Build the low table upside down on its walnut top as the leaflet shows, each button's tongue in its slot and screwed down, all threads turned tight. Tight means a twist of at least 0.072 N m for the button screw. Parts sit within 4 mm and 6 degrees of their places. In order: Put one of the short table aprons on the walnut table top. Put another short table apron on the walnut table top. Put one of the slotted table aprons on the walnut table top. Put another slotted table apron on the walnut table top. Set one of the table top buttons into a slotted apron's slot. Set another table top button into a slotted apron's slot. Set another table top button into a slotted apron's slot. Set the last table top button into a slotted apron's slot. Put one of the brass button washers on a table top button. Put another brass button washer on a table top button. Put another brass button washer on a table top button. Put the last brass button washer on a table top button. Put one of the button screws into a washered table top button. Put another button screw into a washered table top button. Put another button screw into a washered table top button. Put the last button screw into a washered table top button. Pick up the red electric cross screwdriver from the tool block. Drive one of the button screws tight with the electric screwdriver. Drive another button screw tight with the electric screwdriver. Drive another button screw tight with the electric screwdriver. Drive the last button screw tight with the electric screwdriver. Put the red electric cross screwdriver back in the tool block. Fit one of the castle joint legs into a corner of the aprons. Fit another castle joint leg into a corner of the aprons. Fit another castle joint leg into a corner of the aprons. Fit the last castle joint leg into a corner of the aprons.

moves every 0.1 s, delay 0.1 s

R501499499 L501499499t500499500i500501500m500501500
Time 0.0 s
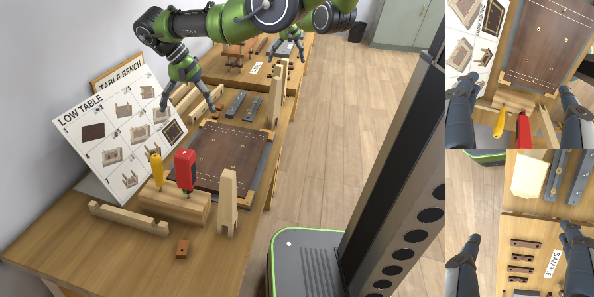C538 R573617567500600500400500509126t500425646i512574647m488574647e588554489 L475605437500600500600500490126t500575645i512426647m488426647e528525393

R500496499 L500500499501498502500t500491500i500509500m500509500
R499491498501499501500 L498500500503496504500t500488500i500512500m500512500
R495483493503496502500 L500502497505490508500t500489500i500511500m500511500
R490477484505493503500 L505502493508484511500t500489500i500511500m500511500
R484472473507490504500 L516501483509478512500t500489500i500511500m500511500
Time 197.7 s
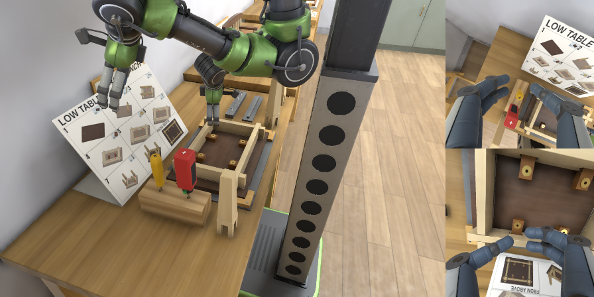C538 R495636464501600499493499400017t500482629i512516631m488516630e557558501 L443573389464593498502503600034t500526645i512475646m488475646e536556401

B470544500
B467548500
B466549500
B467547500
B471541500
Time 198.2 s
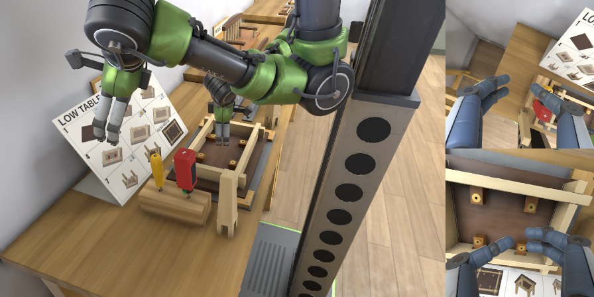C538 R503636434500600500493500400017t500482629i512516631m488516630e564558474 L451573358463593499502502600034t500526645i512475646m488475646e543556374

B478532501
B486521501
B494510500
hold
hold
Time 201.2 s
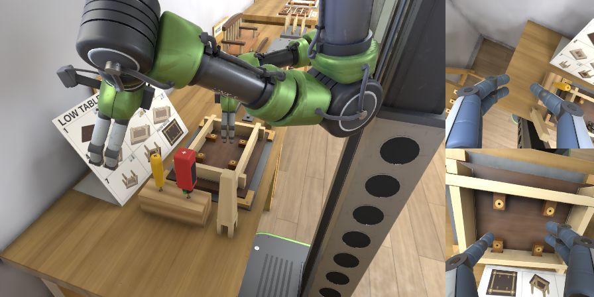C538 R507634452500600496491496401080t500451646i512549647m488548647e584556459 L455573344463593498502502600034t500526645i512475646m488475646e548556356

R503497576500502501500t500512500i500488500m500488500
R503499577500502501500t500512500i500488500m500488500
R503501577500502501500t500512500i500488500m500488500
R503507576500502501500t500512500i500488500m500488500
R503513575500502501500t500513500i500488500m500488500
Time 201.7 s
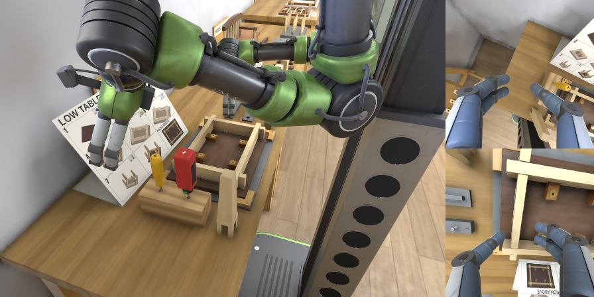C538 R508634484499600493488493401045t500469646i512531647m488530647e587555447 L455573344463593498502502600034t500526645i512475646m488475646e548556356

R503519574500502501500t500512500i500487500m500488500
R504522573500502500500t500504499i500497499m500497499
R504524569500502500500t500512496i500490497m500491497
R503524561500502500500t500503499i500497499m500498499
R502521545t500510497i500491498m500492498
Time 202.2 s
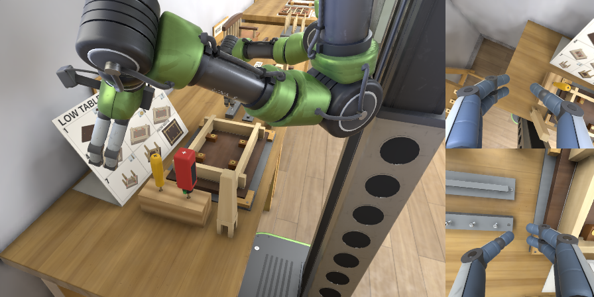C538 R509642514499600491485491401015t500485644i512517645m488516645e571558447 L455573344463593498502502600034t500526645i512475646m488475646e548556356

R502516529500501500500t500497502i500500502m500500502
R501509514t500503499i500498500m500498500
R501504506t500495502i500503501m500503501
Rm500502501
Ri500502501
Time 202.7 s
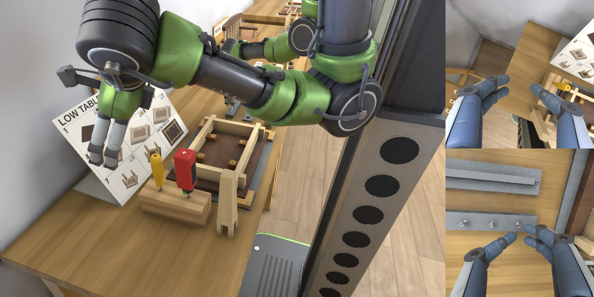C538 R510648524499600491484491402013t500485644i512515646m488515646e563558454 L455573344464593498502502600034t500526645i512475646m488475646e548556356

hold
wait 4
R501499498
hold
hold
hold
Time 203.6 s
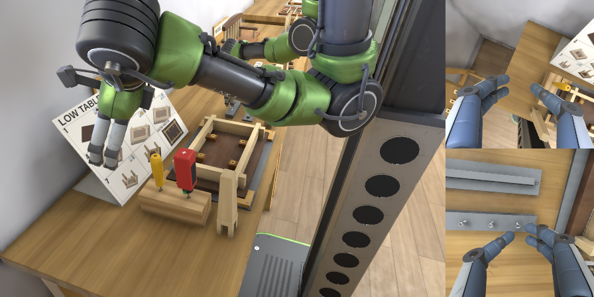C538 R510648524499600491484491402017t500483645i512516647m488516647e563558454 L455573344464593498502502600034t500526645i512475646m488475646e548556356

R501503500
R501507500
R501512500500500501500
R501514499
R501512499
R501508499
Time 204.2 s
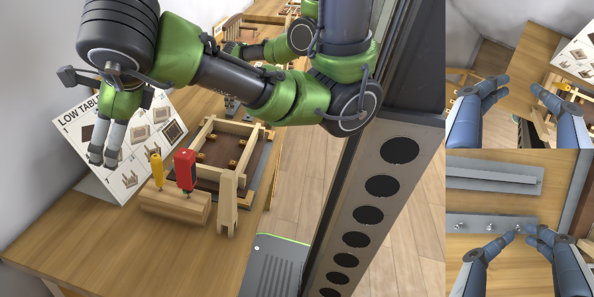C538 R510651524498600491484491402017t500483645i512516647m488516647e562558455 L455573344464593498502502600034t500526645i512475646m488475646e548556356

hold
hold
R500500500
hold
hold
hold
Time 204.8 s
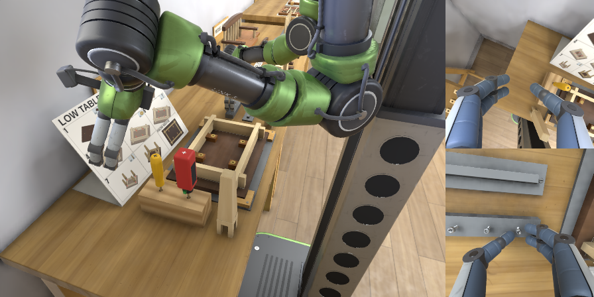C538 R510654524498600491484491402017t500483645i512516647m488516647e562558455 L455573344464593498502502600034t500526645i512475646m488475646e548556356

Rt500504500i500496500m500495500
Ri500495500
R502499499t500505500i500495500m500494500
Rt500505500i500495500m500494500
Rt500505500i500495500m500494500
Rt500505500i500494500m500494500
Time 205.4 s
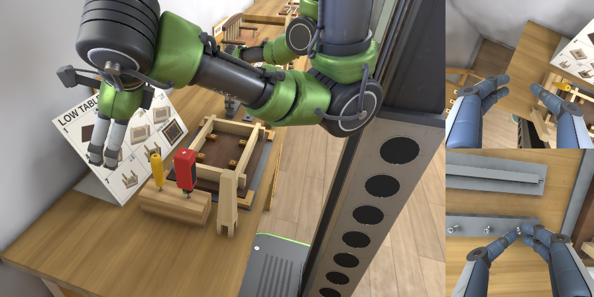C538 R510653524498600491484491402005t500488645i512511647m488510647e562558455 L455573344464593498502502600034t500526645i512475646m488475646e548556356

Rt500501499i500498499m500498499
Rt500502499i500497498
Rt500504499i500494498m500498499
hold
Rt500504499
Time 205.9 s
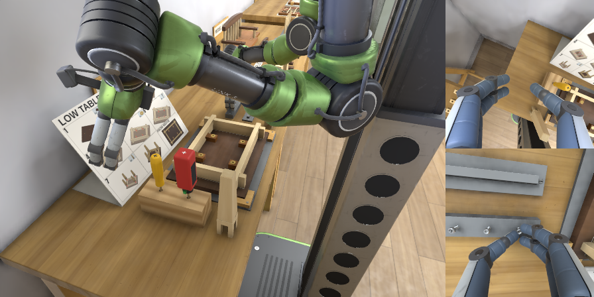C538 R510653524498600491484491402000t500490646i512510647m488506646e562558455 L455573344464593498502502600034t500526645i512475646m488475646e548556356

hold
hold
R500498500
R501496500
R501494500
R501493499
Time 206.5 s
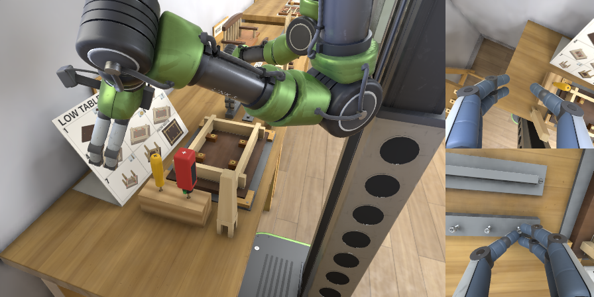C538 R510653524498600491484491402000t500491646i512509648m488504646e562558455 L455573344464593498502502600034t500526645i512475646m488475646e548556356

hold
R500497499
hold
hold
hold
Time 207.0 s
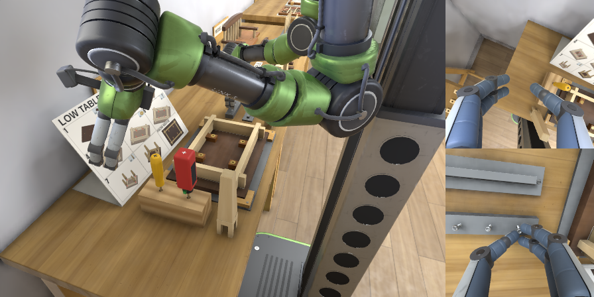C538 R510651524498600491484491402000t500491646i512509648m488504646e562558455 L455573344464593498502502600034t500526645i512475646m488475646e548556356

R501499500
hold
hold
R501495499
R501490499
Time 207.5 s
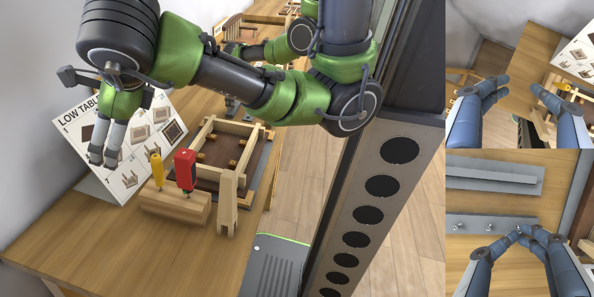C538 R510651524498600491484491402000t500491646i512509648m488504646e562558455 L455573344464593498502502600034t500526645i512475646m488475646e548556356

R501483500
R501480498
R501481491
R501485481
R502485464
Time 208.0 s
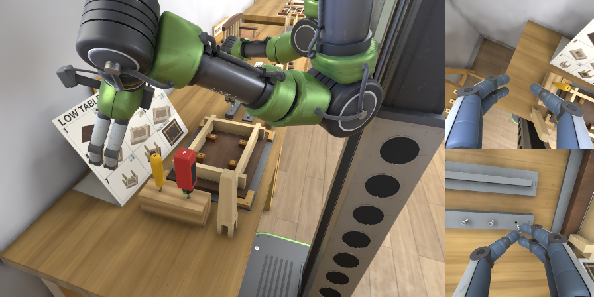C538 R510645522498600491484491402000t500491646i512509648m488504646e565558452 L455573344464593498502502600034t500526645i512475646m488475646e548556356

R503482448
R504478435
R505476429500499500500
R505476427
R504478427
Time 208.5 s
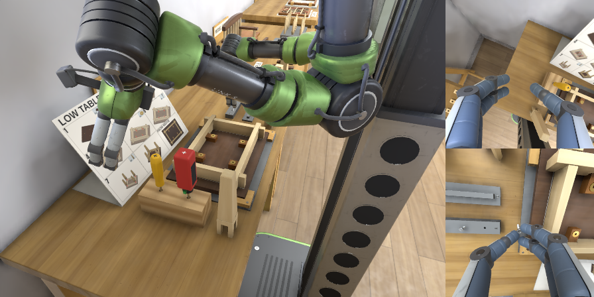C538 R511636499498600492485492402000t500491646i512509648m488504646e578557443 L455573344464593498502502600034t500526645i512475646m488475646e548556356

R502483426
R499490426
R496498425
R494504424
R493507423
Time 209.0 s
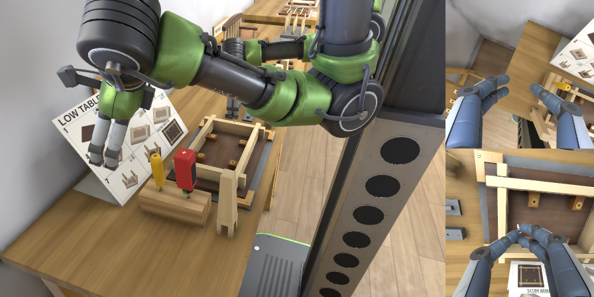C538 R511631468498600493485492401000t500491646i512509648m488504646e593554450 L455573344463593498502502600034t500526645i512475646m488475646e548556356

R494508423499500499500
R495510425
R497512431
R498517445
R499521461
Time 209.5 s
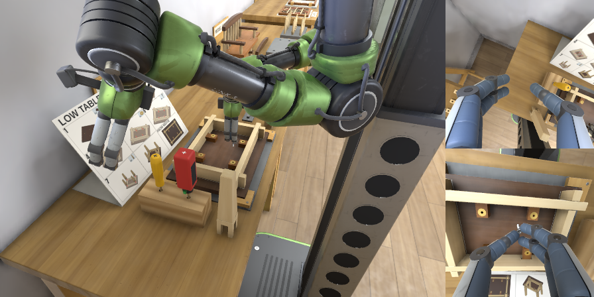C538 R508635437498600493485493401000t500491646i512509648m488504646e583556461 L455573344464593498502502600034t500526645i512475646m488475646e548556356

R500521479
R500517491
R501510497
hold
hold
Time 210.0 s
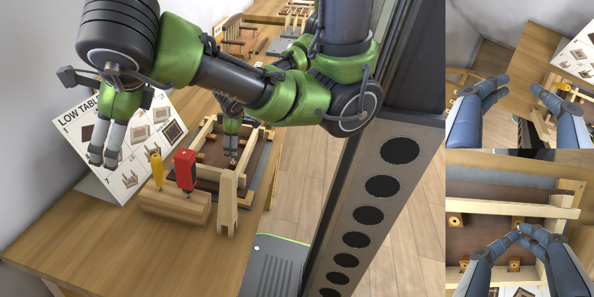C538 R508642429499600492485492401000t500491646i512509648m488504646e576557460 L455573344464593498502502600034t500526645i512475646m488475646e548556356

hold
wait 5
R499500501498500498500
R499500502497500497500
R499501502497500497500
R500501501
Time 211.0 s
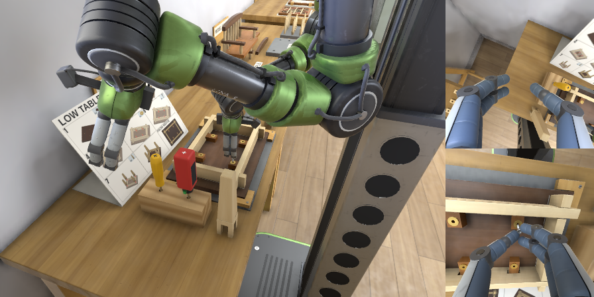C538 R508642430500600490485490402000t500491646i512509648m488504646e575557459 L455573344463593498502502600034t500526645i512475646m488475646e548556356

R500502500
hold
R501502500
R501502500
R501502500
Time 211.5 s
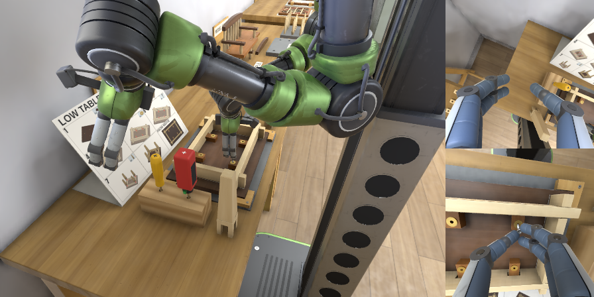C538 R508643430502599489485489402000t500491646i512509648m488504646e575557459 L455573344464593498502502600034t500526645i512475646m488475646e548556356

R500502500
hold
hold
R501500500
hold
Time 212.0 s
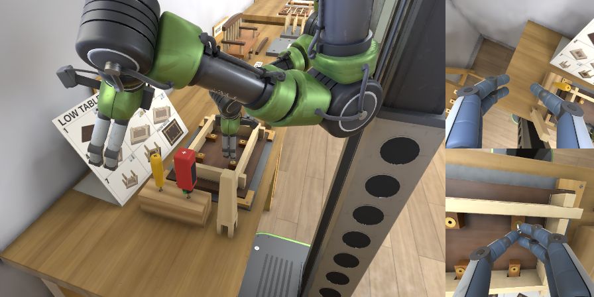C538 R508644430502599489485489402000t500491646i512509648m488504646e575557458 L455573344464593498502502600034t500526645i512475646m488475646e548556356

hold
hold
hold
R502499500499500501500
hold
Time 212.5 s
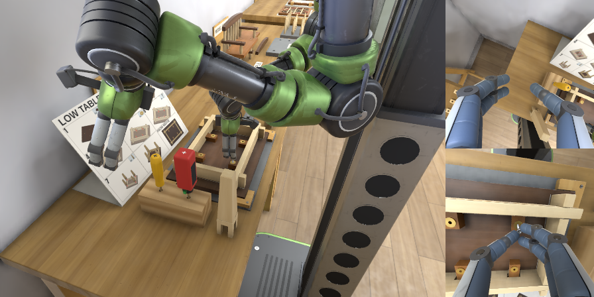C538 R508644430502599489485489402000t500491646i512509648m488504646e575557458 L455573344464593498502502600034t500526645i512475646m488475646e548556356

R502500500499501501500
hold
R501501500
R501501500
R501503500
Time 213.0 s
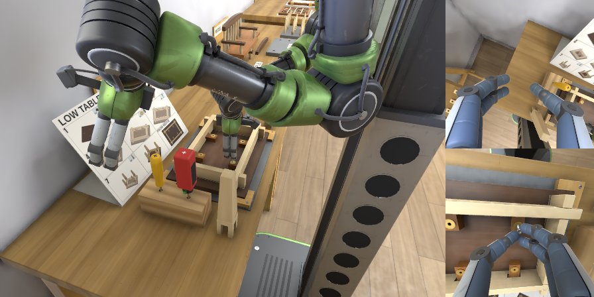C538 R508644430501599488484488402000t500491646i512509648m488504646e576557459 L455573344463593498502502600034t500526645i512475646m488475646e548556356

R500504500
R500505500
R500506500
R501506500
R501506500
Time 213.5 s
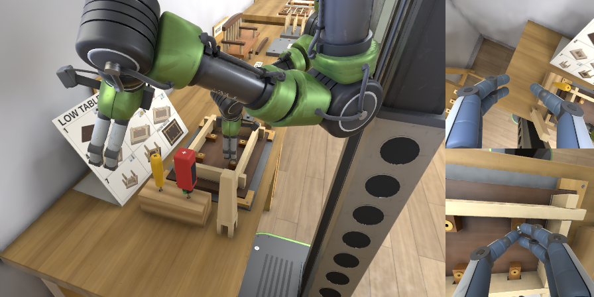C538 R508646430501599488484488402000t500491646i512509648m488504646e575557459 L455573344464593498502502600034t500526645i512475646m488475646e548556356

R501504500
R501503500
hold
hold
hold
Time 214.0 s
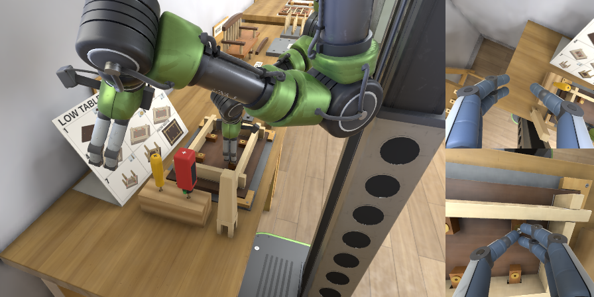C538 R508648430501599488484488402000t500491646i512509648m488504646e574558458 L455573344464593498502502600034t500526645i512475646m488475646e548556356

Rt500502499i500495498
Rt500501500i500498499
Rt500499500i500501500m500501500
Rt500498500i500502500m500503500
Rt500497500i500503500m500504500
Rt500496500i500504500m500505500
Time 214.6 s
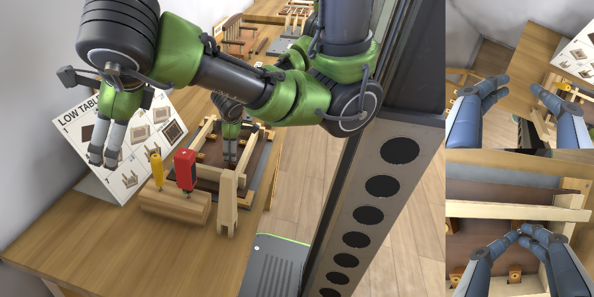C538 R508648430501599488484488402002t500489646i512511648m488505646e574558458 L455573344464593498502502600034t500526645i512475646m488475646e548556356

Rt500494499i500506499m500509500
Ri500504499m500508501
Ri500502499m500506501
Rt500499500
hold
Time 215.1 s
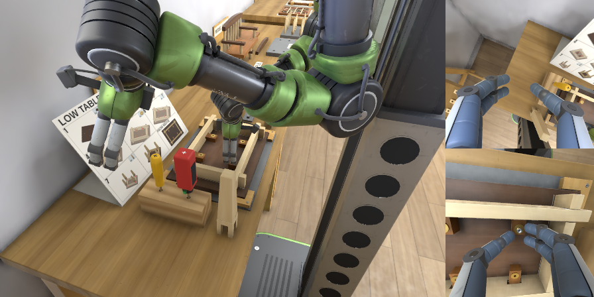C538 R508648430501599488484488402015t500483645i512516647m488514646e574557458 L455573344464593498502502600034t500526645i512475646m488475646e548556356

R500498500m500501500
R500495500
R501490500
R501485500
R501482500
R500482500
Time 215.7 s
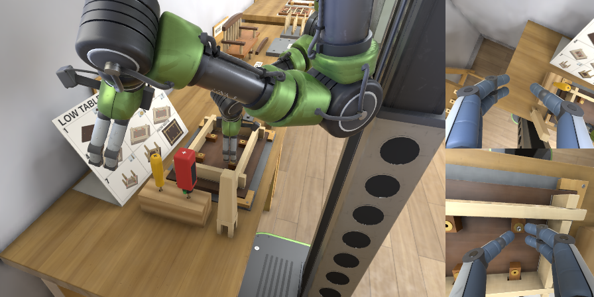C538 R508645430501599488484488402016t500483645i512516647m488516647e575557459 L455573344464593498502502600034t500526645i512475646m488475646e548556356

R501488500
R501494500
hold
hold
hold
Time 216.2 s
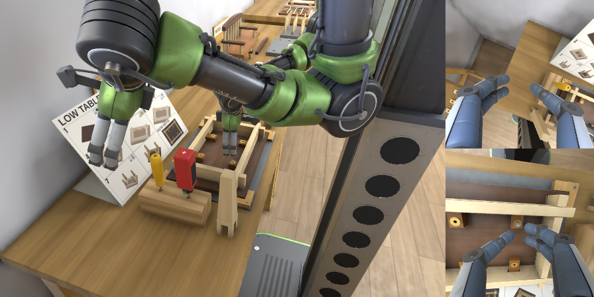C538 R508641430501599488484488402016t500483645i512516647m488516647e577557460 L455573344464593498502502600034t500526645i512475646m488475646e548556356

R502498509
R503496521
R506492541
R508488557
R511488571500500501500
R512489577
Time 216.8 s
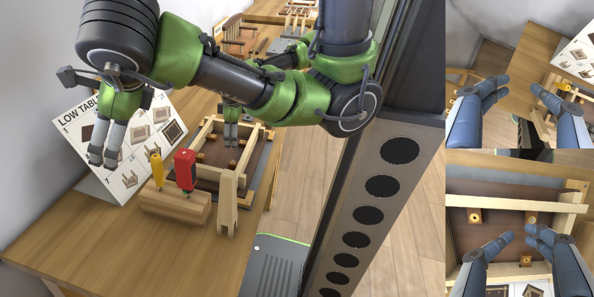C538 R509638441501599487484488402016t500483645i512516647m488516647e583556460 L455573344464593498502502600034t500526645i512475646m488475646e548556356

R513493581
R512498582502499501500
R512502583
R511505583
R510507584503500501500
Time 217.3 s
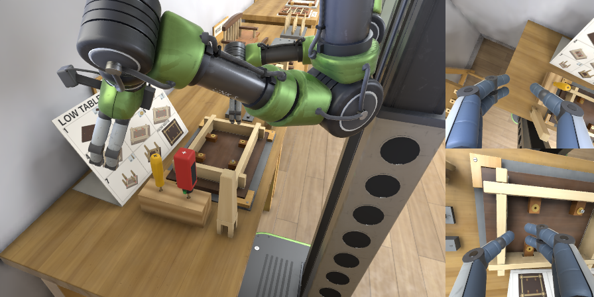C538 R514636474500599486485486402016t500483645i512516647m488516647e592554446 L455573344463593498502502600034t500526645i512475646m488475646e548556356

R509509585
R509509585
R508509585
R508509585503500500500
R508509585503500501500
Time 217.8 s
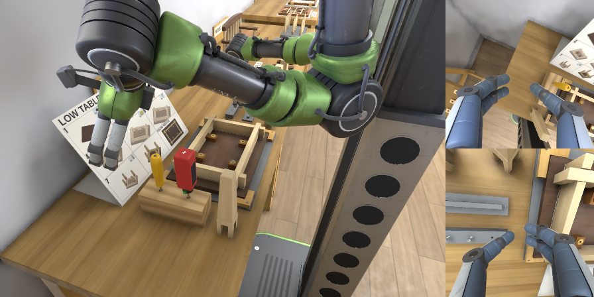C538 R518640510500599487485488402016t500483645i512516647m488516647e575557442 L455573344463593498502502600034t500526645i512475646m488475646e548556356

R508508584
R508508583
R507510579502500500500
R506511571
R505511552502500500500
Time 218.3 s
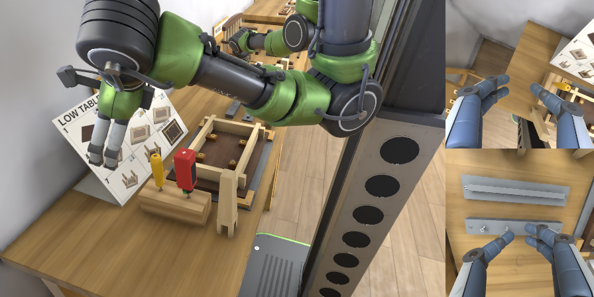C538 R521644545499599489485489402016t500483645i512516647m488516647e559558462 L455573344464593498502502600034t500526645i512475646m488475646e548556356

R503509533
R502505516
hold
R501499501
hold
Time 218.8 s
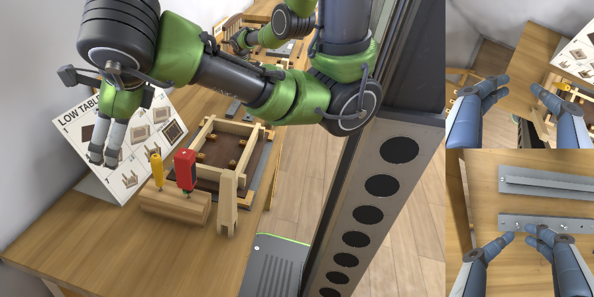C538 R522648559499600490485490402016t500483645i512516647m488516647e553555476 L455573345463593498502502600034t500526645i512475646m488475646e548556356

hold
hold
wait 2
R501503499
R501508499500501501500
R501512500
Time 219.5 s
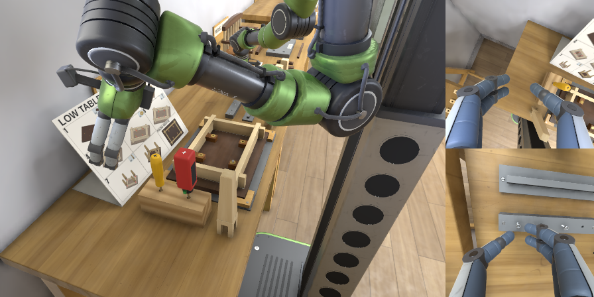C538 R522648560499600491485491402016t500483645i512516647m488516647e553555476 L455573344463593498502502600034t500526645i512475646m488475646e548556356

R501514500
R500512500501500500500
R500508499
R500504499
hold
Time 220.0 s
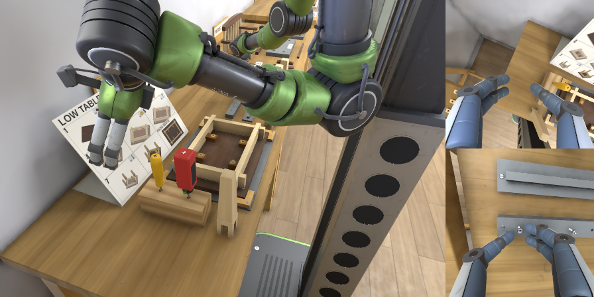C538 R522653560498600491484491402016t500483645i512516647m488516647e552554479 L455573345464593498502502600034t500526645i512475646m488475646e548556356

hold
hold
Rt500505500i500495500m500495500
R501499500
Rt500505500i500495500m500495500
Rt500505500i500495500m500495500
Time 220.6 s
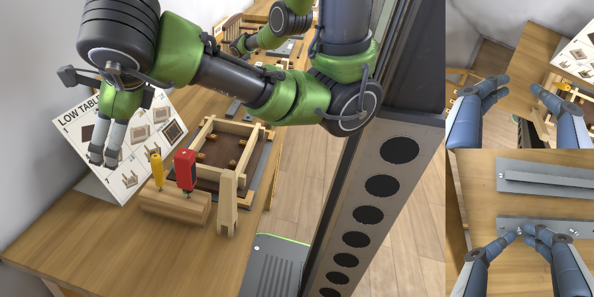C538 R522654560498600492484491402010t500486645i512513647m488513647e552554479 L455573344463593498502502600034t500526645i512475646m488475646e548556356

Rt500505500i500495500m500495500
Rt500505500i500494500m500495500
R501499499t500501499i500498499m500499499
Rt500503498i500496498m500499499
hold
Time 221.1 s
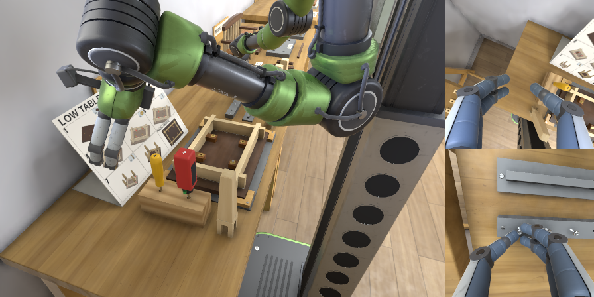C538 R522654560498600492484491402001t500490646i512510648m488506646e552554479 L455573344463593498502502600034t500526645i512475646m488475646e548556356

Rt500504499i500495498m500498500
Ri500494498
hold
R501498499
R501496499
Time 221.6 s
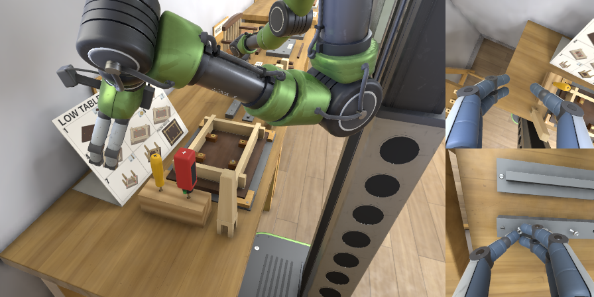C538 R522654560498600492484491402000t500491645i512510647m488505646e552554479 L455573344463593498502502600034t500526645i512475646m488475646e548556356

R501494499
R500493499
R500493499
hold
hold
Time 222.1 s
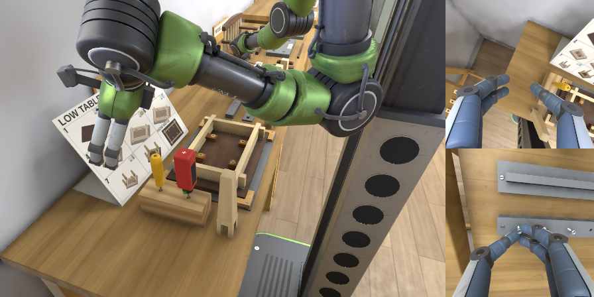C538 R522652560498600492484491402000t500491645i512510647m488505646e553554478 L455573344463593498502502600034t500526645i512475646m488475646e548556356

hold
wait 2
R501495499
R501490499
R501483499
R501480498
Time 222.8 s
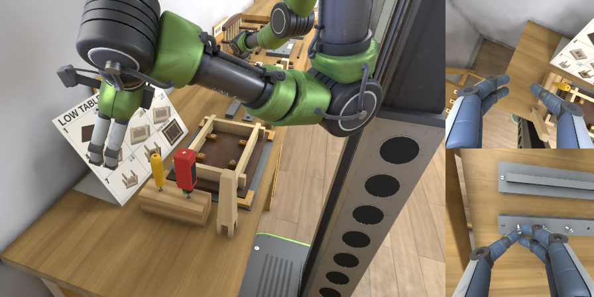C538 R522650560498600492484491402000t500491645i512510647m488505646e553554477 L455573344463593498502502600034t500526645i512475646m488475646e548556356

R500482490
R499486479500501500500
R499489459
R498487443500502500500
R498485429500502500500
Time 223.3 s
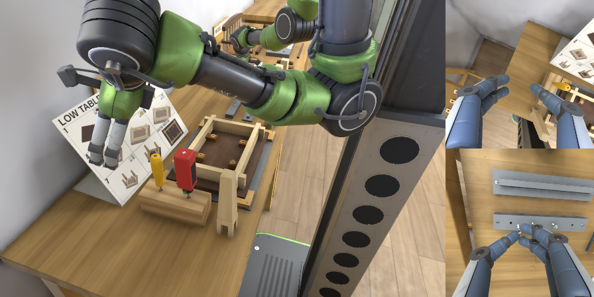C538 R522644554498600492484491402000t500491645i512510647m488505646e556557469 L455573345464593498502503600034t500526645i512475646m488475646e548556356

R497483423500503500500
R497483420
R497483420499502500500
R497484420499502501500
R497484419499502501500
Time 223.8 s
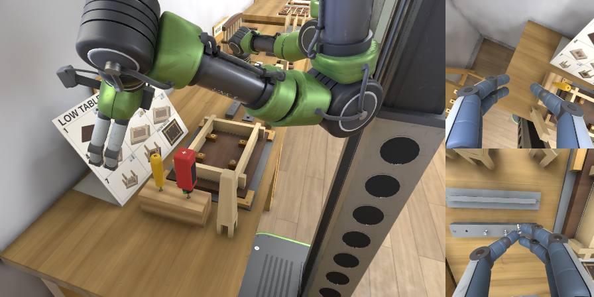C538 R520637522498600492480492402000t500491645i512510647m488505646e571558445 L455573344464593498502502600034t500526645i512475646m488475646e548556356

R498485419499502500500
R498487419499502500500
R498493419499504500500
R498500420499505500500
R498508423499506500500
